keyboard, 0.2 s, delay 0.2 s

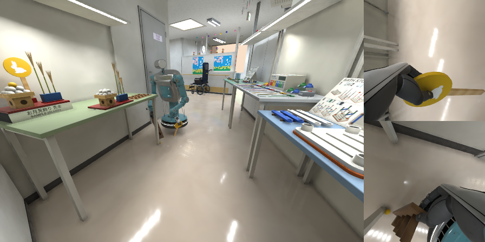R -453 723 1939, 48 62 -61, -33 78 53, 7, tips 14 32 124, 22 52 125, 4 55 125. L -54 730 1726, 14 85 51, -57 -35 74, 3, tips 17 -34 124, 25 -51 125, 4 -54 125. Base. Camera 1036, -1 37 93, 100 1 0

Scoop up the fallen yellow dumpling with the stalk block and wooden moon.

R> a2 f1 s5 k1 q4 x7 L> d9 f7 w6 i2 q7 j1 x3
